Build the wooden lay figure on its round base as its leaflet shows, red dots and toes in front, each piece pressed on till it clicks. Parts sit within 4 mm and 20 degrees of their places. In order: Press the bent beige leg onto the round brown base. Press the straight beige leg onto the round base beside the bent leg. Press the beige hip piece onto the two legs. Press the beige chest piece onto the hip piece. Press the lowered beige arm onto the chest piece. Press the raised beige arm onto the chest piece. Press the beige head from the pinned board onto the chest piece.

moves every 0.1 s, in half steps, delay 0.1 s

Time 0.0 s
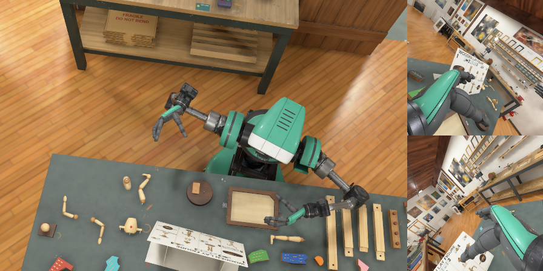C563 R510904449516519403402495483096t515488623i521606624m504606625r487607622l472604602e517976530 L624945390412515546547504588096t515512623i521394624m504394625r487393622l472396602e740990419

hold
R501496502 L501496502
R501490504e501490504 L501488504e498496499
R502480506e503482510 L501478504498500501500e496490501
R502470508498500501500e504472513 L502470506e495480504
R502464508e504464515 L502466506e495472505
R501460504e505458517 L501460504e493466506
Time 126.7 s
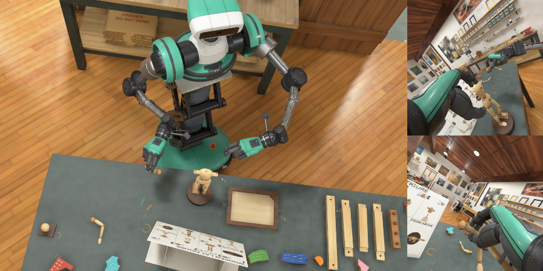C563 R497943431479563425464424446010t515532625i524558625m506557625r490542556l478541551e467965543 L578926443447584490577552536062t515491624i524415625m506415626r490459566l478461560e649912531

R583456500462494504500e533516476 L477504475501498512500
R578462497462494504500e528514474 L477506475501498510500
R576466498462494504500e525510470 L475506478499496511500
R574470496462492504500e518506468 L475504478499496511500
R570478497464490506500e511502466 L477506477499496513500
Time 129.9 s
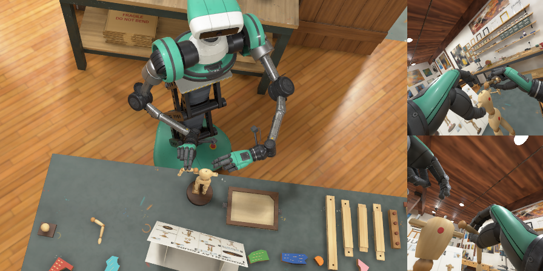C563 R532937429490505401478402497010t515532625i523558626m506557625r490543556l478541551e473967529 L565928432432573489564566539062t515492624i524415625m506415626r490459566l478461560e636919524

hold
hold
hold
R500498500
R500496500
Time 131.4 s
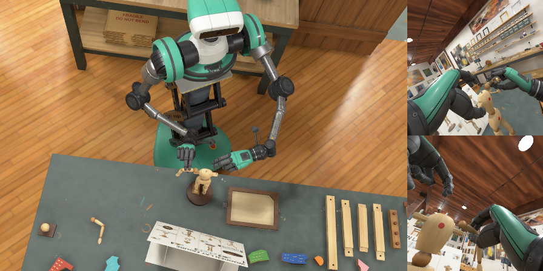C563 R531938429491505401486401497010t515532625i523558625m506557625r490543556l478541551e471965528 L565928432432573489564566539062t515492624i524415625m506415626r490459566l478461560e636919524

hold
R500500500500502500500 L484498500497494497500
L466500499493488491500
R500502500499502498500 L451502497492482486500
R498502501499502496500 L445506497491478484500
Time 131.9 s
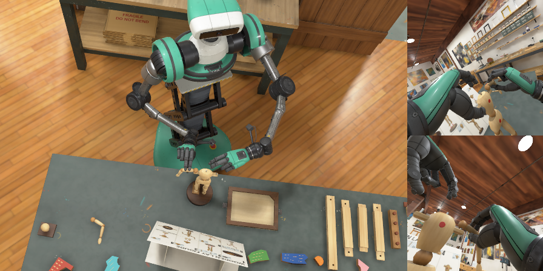C563 R532938429489505401485401497010t515532625i523558625m506557625r490543556l478541551e471966528 L560928431438576481565564542062t515492624i524415625m506415626r490459566l478461560e637918524

R499502502 L441514498489478484500
R501502502501502498500 L445524497489478484500
R500502500501502498500 L458530497492484488500
R500500500499502498500 L475530499494490493500
R500500500 L490520501497496497500
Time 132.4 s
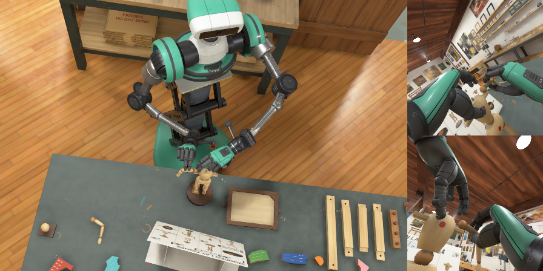C563 R531939429488505401483402497010t515532625i523558625m506557625r490543556l478541551e473966529 L548935429451581467565559548062t515492624i524415625m506415626r490459566l478461560e638912523

hold
hold
L500500500
L500502500
R500502500 L500506500
L500506500
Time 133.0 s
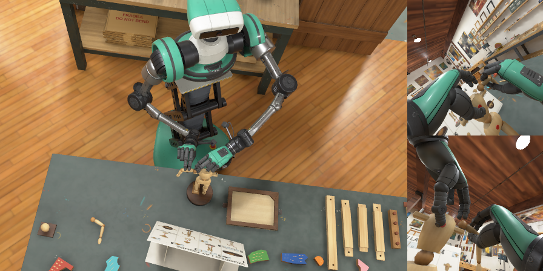C563 R531939429488505401483402497010t515532625i523558625m506557625r490543556l478541551e473966529 L548936429452581466565559548062t515492624i524415625m506415626r490459566l478461560e638912523

R500502500 L500506500
R500502500 L500506500
R500504500 L500506500
L500504500
L500506500
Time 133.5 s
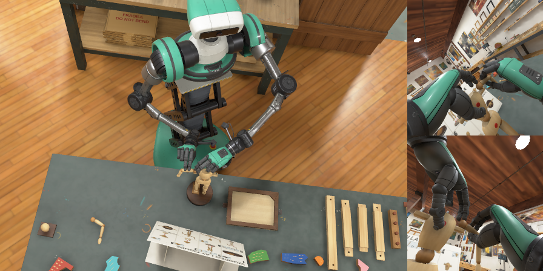C563 R531939429488505401482402498010t515533624i523559625m506557626r490543556l478541551e473966529 L548938429452581466565559548062t515492624i524415625m506415626r490459566l478461560e637913523

L500506500
L500508500
R500502500 L500508500
L499510498i499502501
L498512499
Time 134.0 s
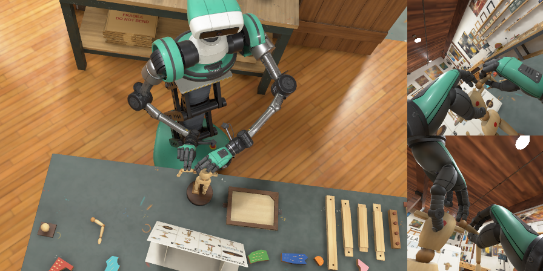C563 R531940430488505401483402497010t515533625i523559625m506557626r490543556l478541551e473966529 L548939429451580466564559548063t515492624i524413625m506415626r490459566l478461560e637914523

L498512499i499503501
L498514499i499504500
L498516499
L498518499i500506500
L499518498
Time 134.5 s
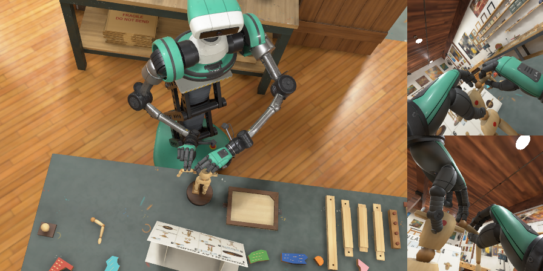C563 R531940430488505401483402497011t515532625i523559625m506557626r490543556l478541551e473966529 L548939430450580465564560548064t515492624i523411625m506415626r490459566l478461560e637915523

R499500498 L499500498500500500500i500508501
L497500497501500498500i499509501
L497502497i499509501
hold
hold
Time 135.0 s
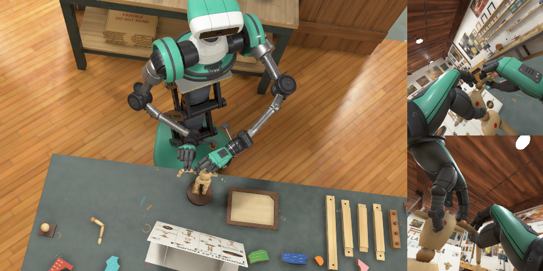C563 R531940429488505401483402497010t515532625i523559625m506557626r490543556l478541551e473966529 L548938429450580465564561548062t515492624i524414626m506415626r490459566l478461560e637915523

Li500507500
Rt499510497i499494498m500495497
Rt500504499i500498499m500498499 L499506498503500497500i500507499
Rt500499500i500501500m500501500
Rt500499500i500501500m500501500
Rt500498500i500502500m500502500 L500508500i499506500
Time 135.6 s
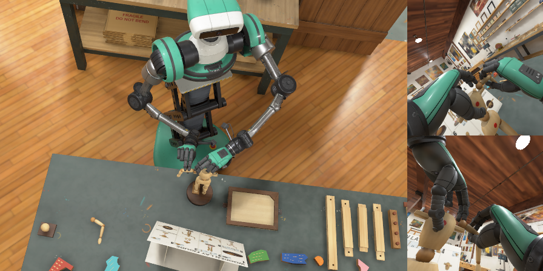C563 R531940429488505401483402497014t515530625i523560625m507559625r490543556l478541551e473966529 L548938429451580466564560548062t515492624i524415625m506415626r490459566l478461560e637914523

Rt500498500i500502500m500502500
Rt500495500i500505500m500506500r500500501l500500501
Rt500492500i500509500m500511500r500499504l500499503
Rt500494500r500497505l501497504
Rr500498506l501498505
Rr500499503
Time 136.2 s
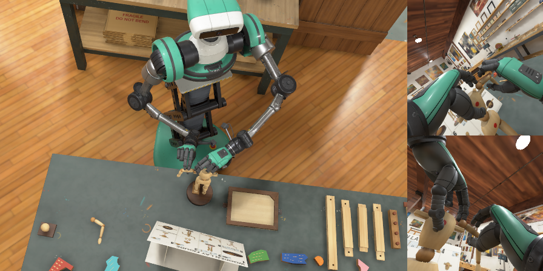C563 R531940429488505401483402497032t515523625i523570625m507570625r490540561l479539555e473966529 L548938429451580466564560548062t515492624i524415625m506415626r490459566l478461560e637914523

Rr500500502l500500502
Rr500500502l500500502
Rt500501500
Rr500500502 L502506499
Rr500500502l500500502 L502494501
L504478501
L505462503
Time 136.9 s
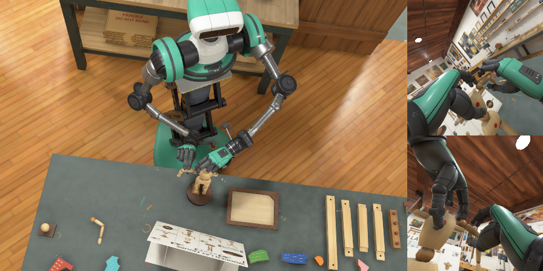C563 R531940429488505401483402497032t515524625i523570625m507570625r490540565l478539559e473966529 L548937429451581466564559548060t515492624i523420625m506415626r490459566l478461560e638912523

R500500500 L505452505i500498500
L503464503i500495500
L502484501i501495500
hold
hold
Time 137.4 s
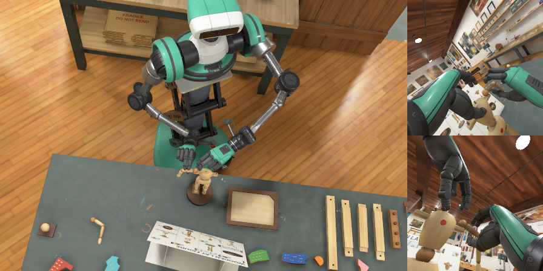C563 R531940429488505401483402497032t515524625i523570625m507570625r490540566l478539560e473966529 L549930430452581466565559548062t515492624i524416625m506415626r490459566l478461560e639908523

R502500514 L514478498502498499500i500499500
R504498528 L532458495506496498500
R505496542 L559460482512492497500
R507496548 L582482465516490498500
R510498549 L594502451516488498500
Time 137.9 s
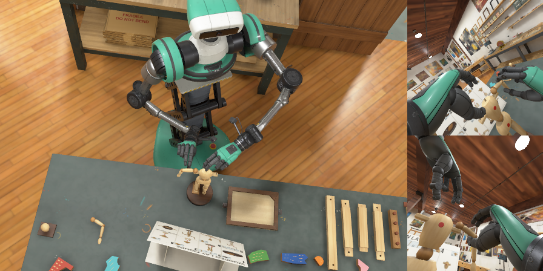C563 R532939437488505401483402497032t515524625i523570625m507570625r490540566l478539560e472966533 L560923426454584470563554556062t515492624i524415625m506415626r490459566l478461560e642902524

R510500545502500499500 L589518448516488498500
R513502532502498499500 L571516457512490499500
R514504519502496499500 L550510470508494500500
R508504508502498499500 L525502485504496499500
hold
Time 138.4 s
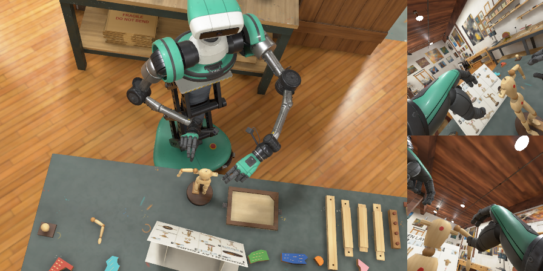C563 R535940444489507401482402495032t515524625i523570625m507570625r490540566l478539560e471966537 L577927417457587476559548565062t515492624i524415625m506415626r490459566l478461560e639903522

hold
hold
hold
B501498495
B502494487
B503489477
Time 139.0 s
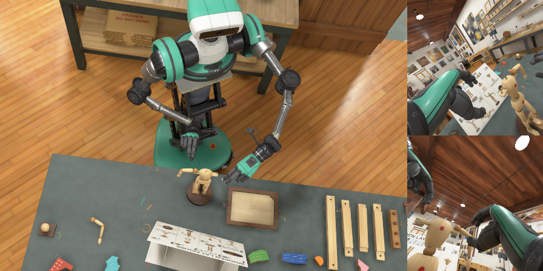C563 R534940444488507401482402495032t515524625i523570625m507570625r490540566l478539560e470966538 L575926417457587476559548565062t515492624i524415625m506415626r490459566l478461560e638903520

B504484468
B505480459
R495500497 L495500497 B506476451
B507472442
B507469435
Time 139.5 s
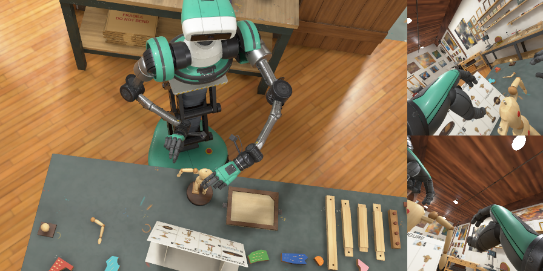C563 R509940441474507404482402498032t515524625i523570625m507570625r490540566l478539560e458966543 L546927408454587482568548556062t515492624i524415625m506415626r490459566l478461560e620903500

B508466429
B508464425
B509461421
B509460417
B509459415
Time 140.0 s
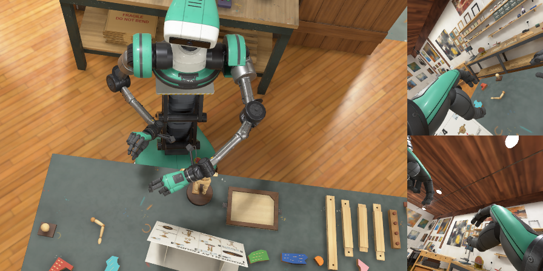C563 R462940445450507414482402503032t515524625i523570625m507570625r490540566l478539560e439966558 L488927404451587495580548536062t515492624i524415625m506415626r490459566l478461560e583903472

B508459415
B509459416
B509460418
B508462421
B508464425
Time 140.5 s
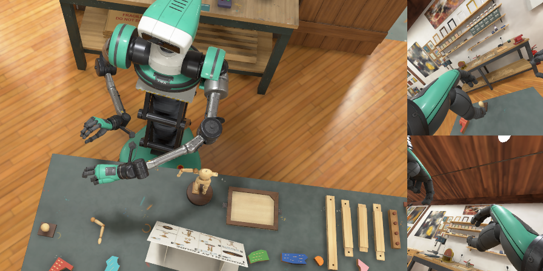C563 R411940466426507433483402508032t515524625i523570625m507570625r490540566l478539560e424966580 L424927418452587510587548510062t515492624i524415625m506415626r490459566l478461560e536903454

B508466429
B508469436
B507472443
L504498501500500500500 B506476450
B505480459
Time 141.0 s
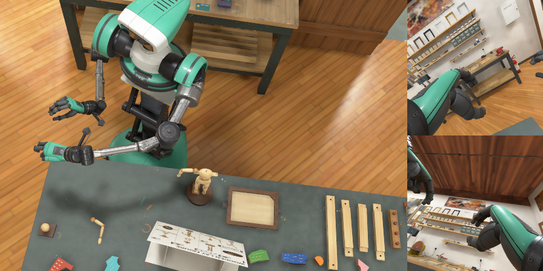C563 R378940491412507452486402512032t515524625i523570625m507570625r490540566l478539560e418966598 L379927442455587521587547489062t515492624i524415625m506415626r490459566l478461560e499903450

B504485468
B503489478
B501494487
hold
hold
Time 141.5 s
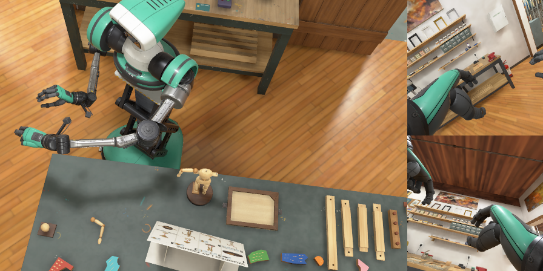C563 R367940503408507460487402513032t515524625i523570625m507570625r490540566l478539560e417966604 L364927454458587525586547481062t515492624i524415625m506415626r490459566l478461560e487903451

hold
hold
hold
hold
hold
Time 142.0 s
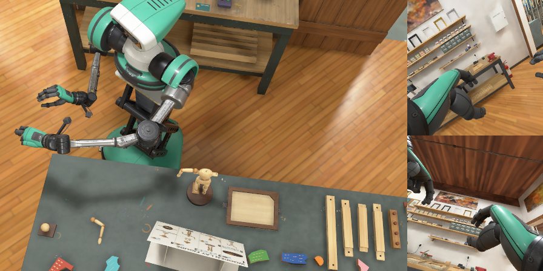C563 R367940503408507460487402513032t515524625i523570625m507570625r490540566l478539560e417966604 L365927453458587525586547481062t515492624i524415625m506415626r490459566l478461560e487903451

hold
L509504493498494509500t500498500i500503500m500503500
L515510487498488517500t500492500i500508500m500508500
L525516478499482525500t500498500i500501500m500501499
L530520473498478530500t501492500i500503500m500503499r500500499l501500499
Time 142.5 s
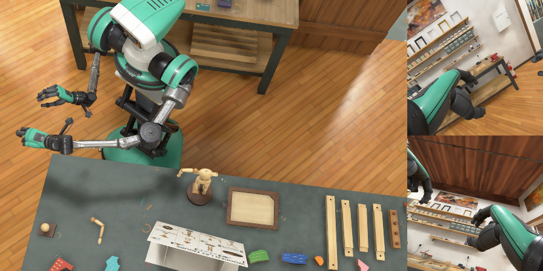C563 R367940503408507460487402513032t515524625i523570625m507570625r490540566l478539560e417966604 L366928451449584521583554485053t515488624i524420625m506419626r490459566l478461560e494907448

L537524467498476530500t500499500i500502500m500503500r500500501l501500500
L542526464497474528500t500496500i500505500
L546530458496470524500t500496500i500505500m500505500r500500501
L551534453498468521500t500495500i500502500m500502500
L556538447499466519500t501486498i499507499m500507498r500500497l500500498e556498493
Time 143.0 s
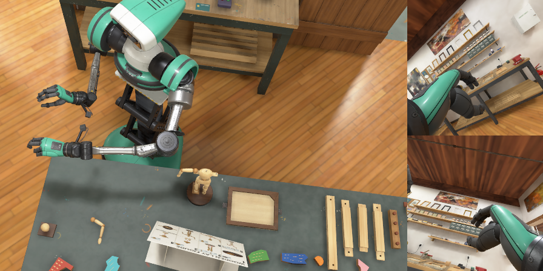C563 R368940503408507460487402513032t515524625i523570625m507570625r490540566l478539560e417966604 L376934441427569503569573502044t515482624i524424625m506424625r490460566l479461560e512911444

L559542442500464516500t500499500i500501500m500501500r500500499l500500499e549506497
L561546437503462512500t500492498i500506499m500505499r500500499l500500499e548506499
L565548434504462507500t499506501i500498501m500498501r500500501l500500501e542508501
L566550432505462503500r500500501e538506502
L566552432506464498500t500506501e534506503
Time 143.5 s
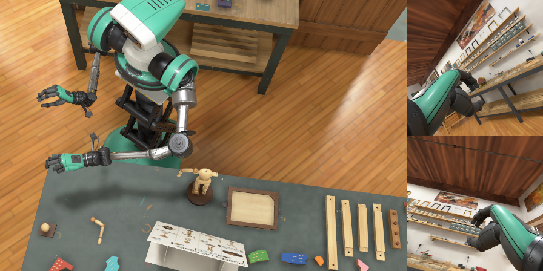C563 R368940503408507460487402513032t515524625i523570625m507570625r490540566l478539560e417966604 L392945424423560479556580524034t515476624i524428625m506427625r490460565l479461559e525913444

L566552432509464493500i500499500e530502502
L565554434509466489500e523500502
L563554437513466486500e519494501
L563552437514468484500e515490500
L558552440516470481500e506488498
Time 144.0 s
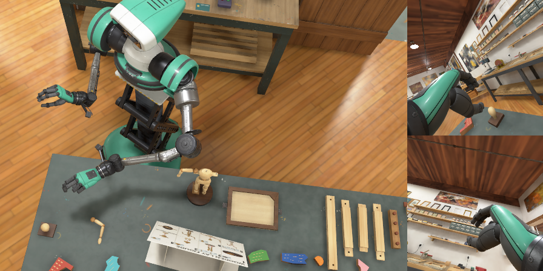C563 R368940503408507460487402513032t515524625i523570625m507570625r490540566l478539560e417966604 L410960406437568463550572548040t515480624i523426626m506426625r490460566l479461560e531913444

L555552443519472478500e501486498
L550550449520474476500e497480497
L547548454522478475500e490476494
L541548460524480475500e482474495
L538546465524482473500e476472494
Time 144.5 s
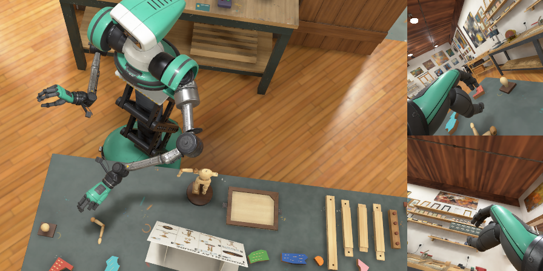C563 R368940503408507460487402513032t515524625i523570625m507570625r490540566l478539560e417967604 L424974392460585465549551571040t515480624i523426626m506426625r490460566l479461560e529908443

L533542470525486472500e465470493
L530544473525488472500
L523538477526490474500
L520534482526490474500
L515530487525492477500e463498502
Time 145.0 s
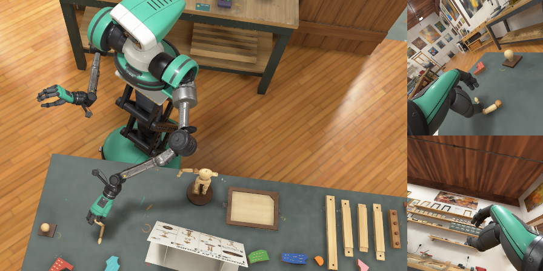C563 R368940503408507460487402513032t515524625i523570625m507570625r490540566l478539560e417967604 L432986385485597483549522584040t515480624i523426626m506426625r490460566l479461560e519902442

L510528493523494479500e468514503
L508524498519498484500e476516503
L504514499514500490500e484514502
L502506499
hold
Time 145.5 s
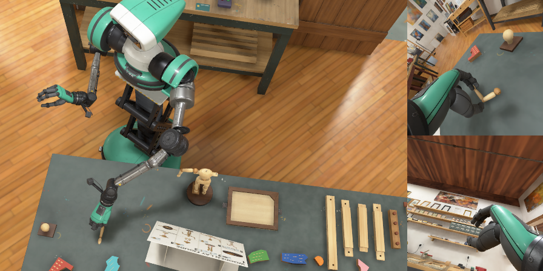C563 R368940503408507460487402513032t515524625i523570625m507570625r490540566l478539560e417966604 L435992384499600500548501588040t515480624i523426626m506426625r490460566l479461560e514905443

hold
hold
L496516499500498500500
L493534498
L491550498502498499500
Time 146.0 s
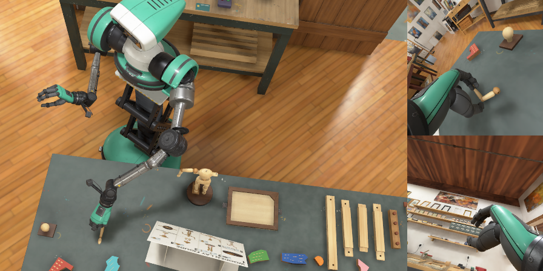C563 R368940503408507460487402513032t515524625i523570625m507570625r490540566l478539560e417966604 L434995384500600500547500588040t515480624i523426626m506426625r490460566l479461560e512907443

L493556496500498500500
L496548499
L498534501
L500516500
hold
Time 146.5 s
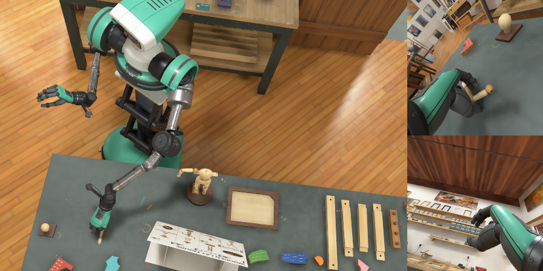C563 R368940503408507460487402513032t515524625i523570625m507570625r490540566l478539560e417966604 L433999384500600500546500589040t515480624i523426626m506426625r490460566l479461560e507915446

hold
hold
L502502499
L502504499
L502506501
L501506502
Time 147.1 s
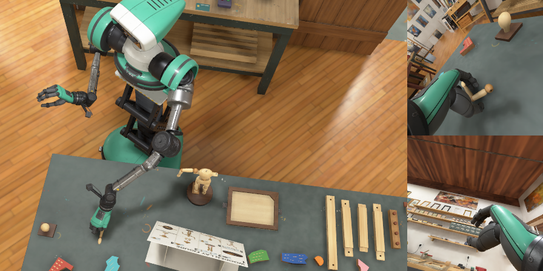C563 R368940503408507460487402513032t515524625i523570625m507570625r490540566l478539560e417966604 L434999384500600500546500589040t515480624i523426626m506426625r490460566l479461560e507915446

L500506500
L500506500
hold
L500500500
hold
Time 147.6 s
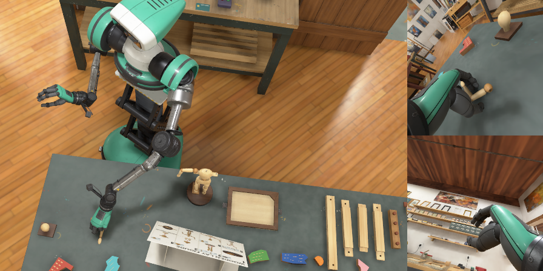C563 R368940503408507460487402513032t515524625i523570625m507570625r490540566l478539560e417966604 L434999384499600500546500589040t515480624i523426625m506426625r490460566l479461560e507916446

L500500500
Li501499500
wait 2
Lt500496500i500504500m500504500
Lt500495500i500505500m500505500
Lt500495500m500505500
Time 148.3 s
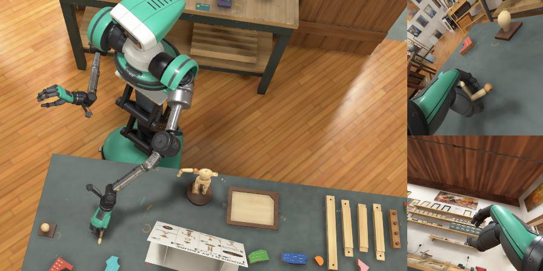C563 R368940503408507460487402513032t515524625i523570625m507570625r490540566l478539560e417966604 L434999384499600500546500589034t515478624i524428625m506429625r490460566l479461560e507915446

Lt500496500i500505500m500505500
Lt500496500i500505500m500505500
Lt500496500i500505500m500505500
Lt500496500i499506500m500505500
Lt500496500i499506500m500505500
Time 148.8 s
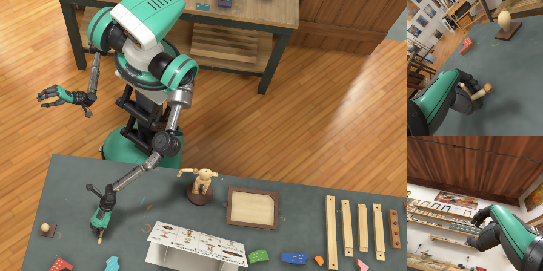C563 R368940503408507460487402513032t515524625i523570625m507570625r490540566l478539560e417966604 L433999384499600500546500589021t515472624i524435626m506436625r490460566l479461560e507915446

Lt500496500i500506500m500505500
Lt500496500i500506500m500505500
Lt500496500i500506500m500505500
Lt499500500i500507500m500501500
L501500502t500497499i500503499m500502499
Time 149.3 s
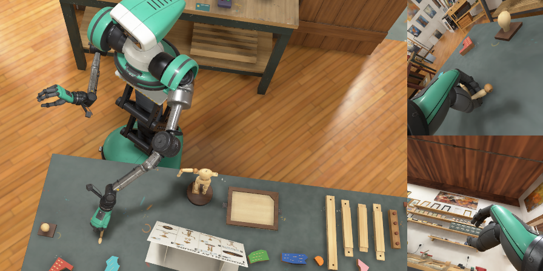C563 R368940503408507460487402513032t515524625i523570625m507570625r490540566l478539560e417966604 L434999384499600500546500589012t515469625i524442627m506442626r490460566l479461560e507915446

Lt500491497i499503498m500503498r500500499l500500499
Lt502485495i498504497m500506497r500500497l501500497
Lt502485495i498506497
Lt501486496m499506497r500500497l501499497
Lr500500497l501500497
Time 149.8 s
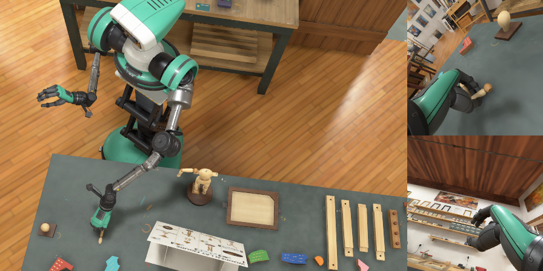C563 R368940503408507460487402513032t515524625i523570625m507570625r490540566l478539560e417966604 L434999384500600500546500589010t515467624i523442625m507442625r490460563l479461557e507915446

hold
Lr500500497l500500498
L500498500
L500492500r500499497l500499498
L500484500
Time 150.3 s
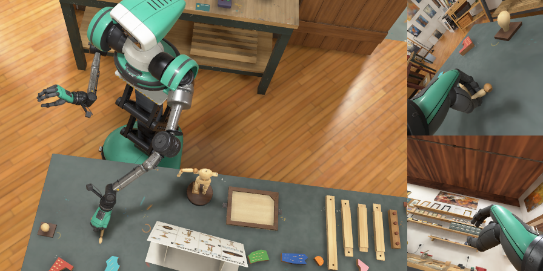C563 R368940503408507460487402513032t515524625i523570625m507570625r490540566l478539560e417966604 L434999384500600500546500589010t515467624i523442625m506442625r490460559l479460553e507915446

L500476500
L500472500r499499498l500499499
L500468500
L500472500
L500484500r500498499l500499499
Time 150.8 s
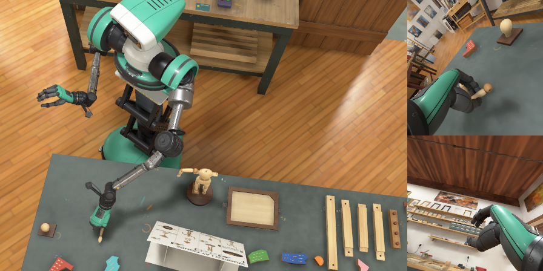C563 R368940503408507460487402513032t515524625i523570625m507570625r490540566l478539560e417966604 L434999384499600500546500589010t515467624i523442625m506442625r490458556l479459552e510911444

hold
hold
L501480502495506505500
L497458505486510510500
L496438509479512514500
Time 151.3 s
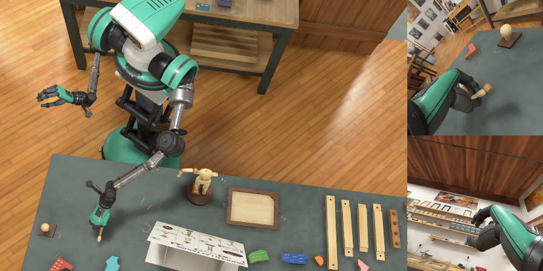C563 R367940503408507460487402513032t515524625i523570625m507570625r490540566l478539560e417966604 L433995384496600496549506587010t515467624i523442625m506442625r490457556l478458551e514909443

L493426512478514517500e554468493
L491416513476516517500
L487414514474516518500
L487412514474516518500
L487410514476516519500
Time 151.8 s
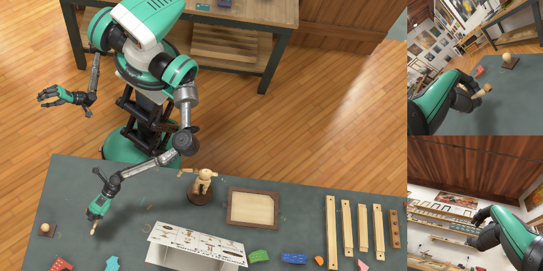C563 R368940503408507460487402513032t515524625i523570625m507570625r490540566l478539560e417967604 L430973387479594474557533575010t515467624i523442625m506442625r490457556l478458551e529903443

L485406514476516519500e545488506
L485406514476518517500e541488507
L485404514474518518500e535490507
L485408514474516518500
L485406514476516517500
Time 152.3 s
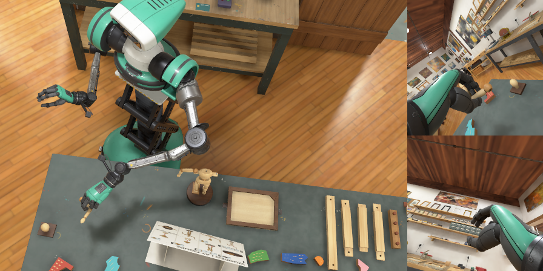C563 R368940503408507460487402513032t515524625i523570625m507570625r490540566l478539560e417966604 L426948390460582458560558556010t515467624i523442625m506442625r490457556l478458551e539900445

L485406513476516517500
L485406513474516520500
L485412513476516519500e518500505
L490430509481512514500
L491452507486510510500
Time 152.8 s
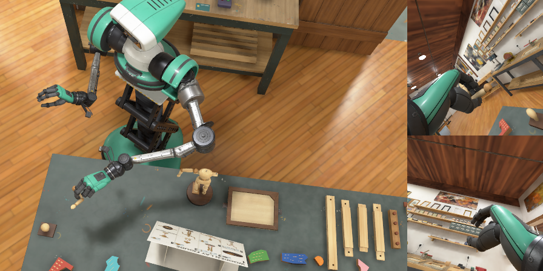C563 R368940503408507460487402513032t515524625i523570625m507570625r490540566l478539560e417967604 L422924393443565449556576534010t515467624i523442625m506442625r490457556l478458551e545900446

L497474503
hold
hold
L500500500498500501500
hold
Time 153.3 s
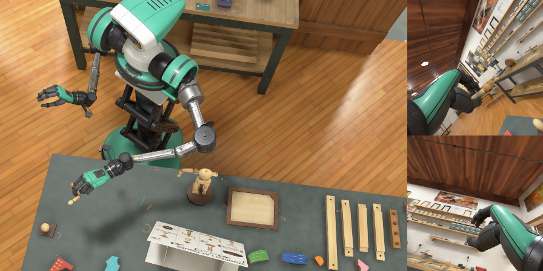C563 R368940503408507460487402513032t515524625i523570625m507570625r490540566l478539560e417967604 L422921393441562448555578530010t515467624i523442625m506442625r490457556l478458551e545901446

hold
hold
B500500505
B500500513
B500500523
B500500532
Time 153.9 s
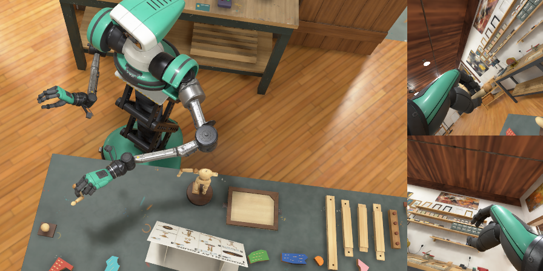C563 R369940499410507457486402513032t515524625i523570625m507570625r490540566l478539560e415967602 L427921391443561446554578531010t515467624i523442625m506442625r490457556l478458551e549901449

B500500541
B500500549
B500500557
B500499564
B500499570
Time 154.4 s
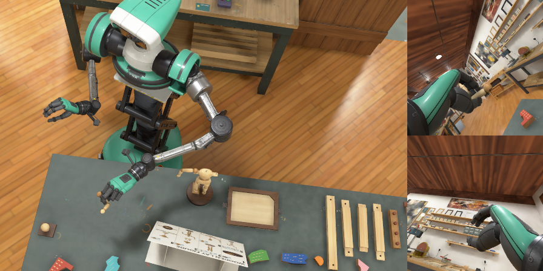C563 R381940480419507441484402510032t515524625i523570625m507570625r490540566l478539560e406967589 L458921385454561436547578541010t515467624i523442625m506442625r490457556l478458551e567901464

Lt500486496m500505498 B500500575
B500500579
B500500582
B500500584
B500500585
